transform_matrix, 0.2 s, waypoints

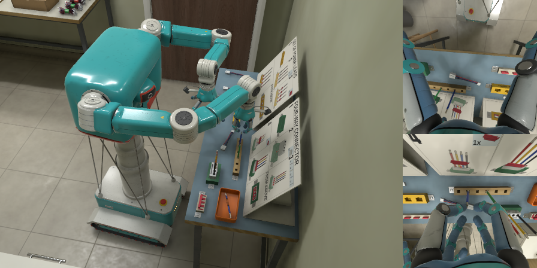R 540 -15 146, 0 -1 -100, -64 -76 0, 22, tips 0 -18 123, 18 0 123, 0 18 123, -18 0 123. L 378 51 129, 7 -12 -99, -79 60 -13, 126, tips 0 105 99, 104 0 100, 0 -104 100, -104 0 100. Base. Camera 597 -986 1136, -15 66 -73, 97 26 3
right matrix: 0.765 -0.644 0.002 0.540 -0.644 -0.765 -0.005 -0.015 0.005 0.003 -1.000 0.146; gripper: 0.022; thumb: 0.000 -0.018 0.123; index: 0.018 0.000 0.123; middle: 0.000 0.018 0.123; ring: -0.018 0.000 0.123
left matrix: -0.608 -0.790 0.073 0.378 -0.792 0.599 -0.117 0.051 0.049 -0.130 -0.990 0.129; gripper: 0.126; thumb: 0.000 0.105 0.099; index: 0.104 0.000 0.100; middle: 0.000 -0.104 0.100; ring: -0.104 0.000 0.100
base: 0.000 0.000 0.000

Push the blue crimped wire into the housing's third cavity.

right matrix: 0.764 -0.646 -0.004 0.540 -0.646 -0.764 -0.001 -0.010 -0.002 0.003 -1.000 0.144; middle: 0.000 0.017 0.123; ring: -0.017 0.000 0.123
left matrix: -0.608 -0.790 0.073 0.378 -0.792 0.599 -0.118 0.050 0.049 -0.130 -0.990 0.129; index: 0.105 0.000 0.099; middle: 0.000 -0.106 0.098; ring: -0.105 0.000 0.099
